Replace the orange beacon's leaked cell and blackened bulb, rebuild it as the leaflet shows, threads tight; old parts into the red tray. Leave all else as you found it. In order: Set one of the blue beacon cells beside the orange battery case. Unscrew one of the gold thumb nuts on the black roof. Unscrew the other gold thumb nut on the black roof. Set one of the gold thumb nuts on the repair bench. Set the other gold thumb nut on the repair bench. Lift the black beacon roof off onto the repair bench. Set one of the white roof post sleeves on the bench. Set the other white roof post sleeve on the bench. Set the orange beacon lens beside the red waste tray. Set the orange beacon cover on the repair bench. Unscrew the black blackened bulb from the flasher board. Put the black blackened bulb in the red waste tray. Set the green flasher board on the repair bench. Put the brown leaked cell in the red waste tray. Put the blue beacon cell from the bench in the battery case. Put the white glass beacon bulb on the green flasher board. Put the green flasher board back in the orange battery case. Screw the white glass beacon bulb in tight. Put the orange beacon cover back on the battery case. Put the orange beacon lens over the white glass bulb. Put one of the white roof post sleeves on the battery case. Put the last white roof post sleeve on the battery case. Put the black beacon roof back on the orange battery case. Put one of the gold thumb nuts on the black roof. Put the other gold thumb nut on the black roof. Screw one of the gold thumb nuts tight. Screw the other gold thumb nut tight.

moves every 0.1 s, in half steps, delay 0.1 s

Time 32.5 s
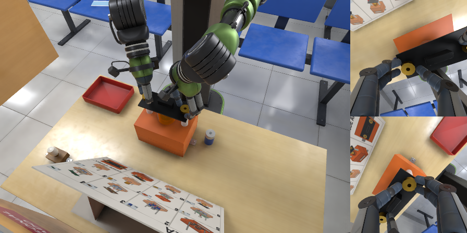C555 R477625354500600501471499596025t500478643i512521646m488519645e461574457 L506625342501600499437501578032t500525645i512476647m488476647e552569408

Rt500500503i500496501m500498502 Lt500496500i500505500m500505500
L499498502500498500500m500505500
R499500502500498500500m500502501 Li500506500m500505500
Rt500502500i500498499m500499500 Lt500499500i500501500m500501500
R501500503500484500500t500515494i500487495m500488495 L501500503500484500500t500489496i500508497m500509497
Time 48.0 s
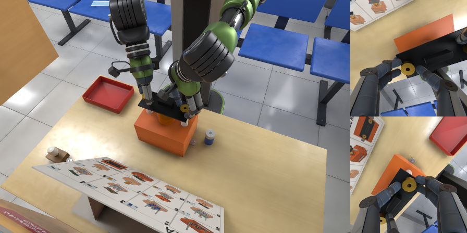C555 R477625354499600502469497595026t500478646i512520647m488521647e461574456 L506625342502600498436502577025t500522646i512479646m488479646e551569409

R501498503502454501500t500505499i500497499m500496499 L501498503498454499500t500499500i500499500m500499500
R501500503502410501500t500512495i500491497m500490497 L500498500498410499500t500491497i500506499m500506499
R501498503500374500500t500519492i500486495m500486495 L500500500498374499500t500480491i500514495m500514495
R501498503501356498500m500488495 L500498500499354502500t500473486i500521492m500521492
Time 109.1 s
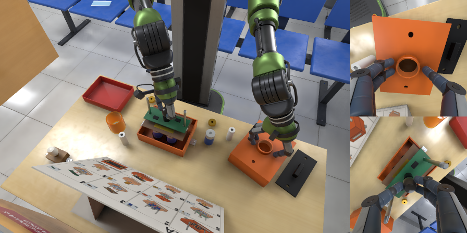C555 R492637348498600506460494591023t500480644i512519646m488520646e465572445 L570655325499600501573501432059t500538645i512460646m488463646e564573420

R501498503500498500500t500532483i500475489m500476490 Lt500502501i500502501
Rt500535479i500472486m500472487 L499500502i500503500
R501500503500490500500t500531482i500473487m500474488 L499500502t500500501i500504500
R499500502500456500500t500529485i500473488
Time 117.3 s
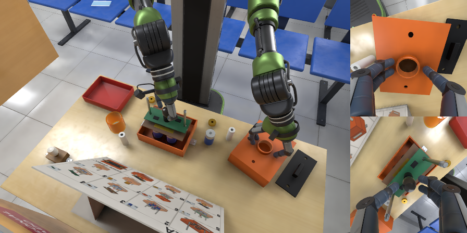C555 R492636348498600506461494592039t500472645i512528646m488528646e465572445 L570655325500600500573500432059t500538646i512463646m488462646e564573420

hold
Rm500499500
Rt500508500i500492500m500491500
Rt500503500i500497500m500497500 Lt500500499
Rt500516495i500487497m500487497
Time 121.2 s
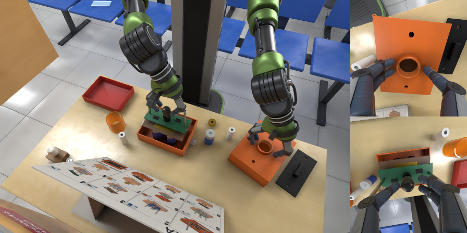C555 R491636349495600505421493561039t500472645i512528647m488528647e464571442 L570655326499600501573501432059t500539646i512463647m488462646e564573420

R502498496496594500500
hold
hold
hold
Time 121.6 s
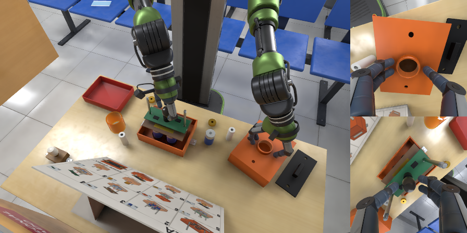C555 R492636348498600506461494592040t500471645i512528647m488528647e465572445 L570655325499600501573501432059t500539645i512462647m488462646e564573420

Li500500499
Ri500499500m500499500
Rt500509500i500491500m500491500
Rt500505499i500496499m500496499
Rt500518494i500486496m500486496 Li500500501
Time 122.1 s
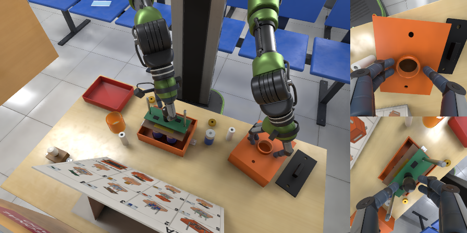C555 R492636348497600505462494592030t500476645i512523647m488523647e465572445 L570655325500600500573501432059t500539645i512462646m488462646e564573420

R499498502500498500500t500504500i500495500m500495500
R499500502500496500500i500497501m500497501
R499500502500494500500t500505499i500495499m500496499
R501502503500468500500t500522489i500483493m500484493
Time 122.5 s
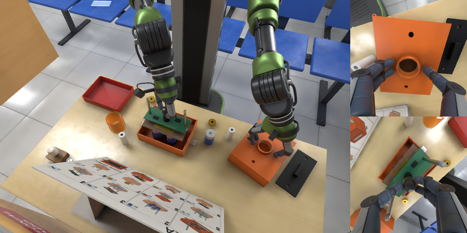C555 R492636348497600505460494591021t500480645i512519646m488519646e465572445 L570655325500600501573501432059t500539645i512462647m488462646e564573420

R501500503500428500500t500534479i500473486m500474487
R501498503500388500500t500530483i500476489m500478490
R501498503501362498500t500531482i500473487m500475488
R501498503499350497500t500531482i500472487m500474488
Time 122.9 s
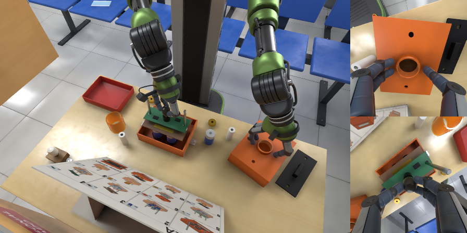C555 R492637348494600504421492561017t500483642i512518645m488517645e464571441 L570655325499600501573501432059t500539645i512462647m488462646e564573420

R501498503500346496500
R501498503500344496500
R501498503501344498500
R501498503503344499500
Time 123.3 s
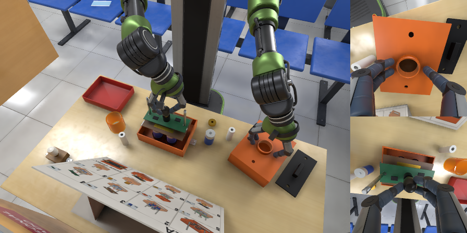C555 R492636348493600499401493491017t500483642i512518645m488517645e465567431 L570655325499600501573501432059t500539645i512462647m488462646e564573420

R500498504503344499500
R500496504503366499500
R500496504503412499500
R500496504 Li500501499
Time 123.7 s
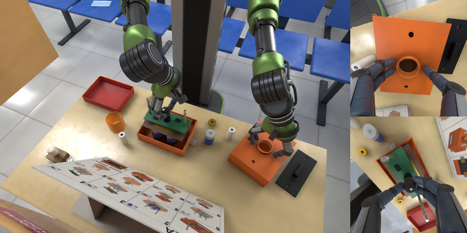C555 R492636349497600494443493418017t500484642i512518645m488517645e468562421 L570655325500600501573501432059t500539645i512462647m488462646e564573420

hold
R498498504502496501500
Li500499500
hold
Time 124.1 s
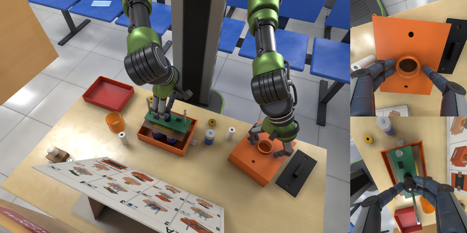C555 R492636349497600495448494415017t500484642i512518645m488517645e468561420 L570655325500600500573501432059t500539645i512463646m488462646e564573420

Rt500525487i500476490m500479491
Rt500510496i500490497m500492497
R501496503500502500500t500499500i500501500m500501500
R501496503500504500500t500498500i500502500m500502500
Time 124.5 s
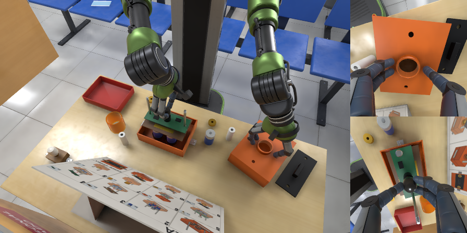C555 R492636349497600495448494415020t500482643i512519646m488518645e468561420 L570655325500600500573501432059t500539645i512463646m488462646e564573420

R501498503500512500500t500497500i500503500m500503500
R500498500500550500500t500497500i500503500m500503500
R500498500498594499500t500493501i500507500m500507500
R500500500498630499500t500492502m500507501
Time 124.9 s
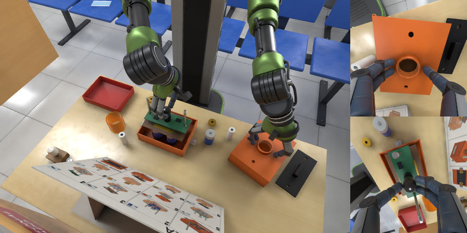C555 R492636348495600496424493435030t500476643i512524646m488523645e467562422 L570655325500600500573501432059t500539645i512463646m488462646e564573420

R499500502498648499500t500493502
R501498503501652498500
R501498503499654497500
R500498500498654499500i500501501
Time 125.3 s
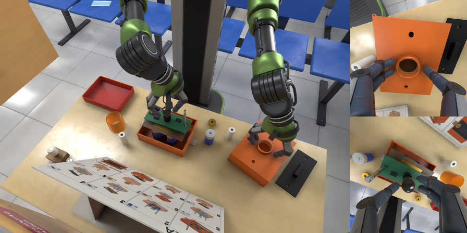C555 R492636348493600501400493503039t500471645i512527646m488527646e465568433 L570655325500600500573501432059t500539645i512463646m488462646e564573420

R500498500498654499500m500501500
R500498500496652498500
R502500496496646500500
R502498496496612500500 Lt500499500
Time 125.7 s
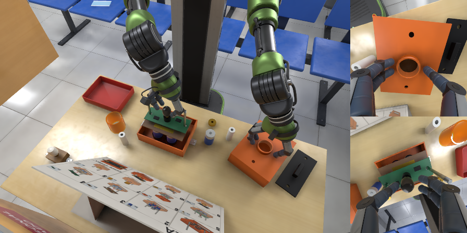C555 R491636349496600506437493577039t500471645i512528647m488528646e464572443 L570655325500600500573501432059t500539645i512463646m488462646e564573420

R501498498496566500500
hold
R499500502
hold
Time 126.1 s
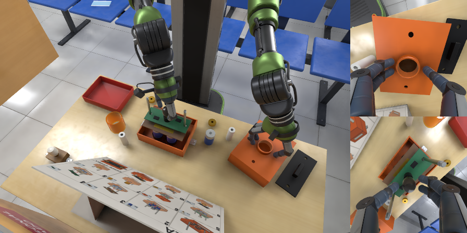C555 R492636348498600505461495592040t500471645i512528647m488528646e465572445 L570655325500600500573501432059t500538645i512463646m488462646e564573420

hold
Rt500505501i500493500m500495501
Rt500506501i500495500 Lt500500501
Rt500510498i500491498m500492499
R499498502500498500500t500503500i500496500m500497500
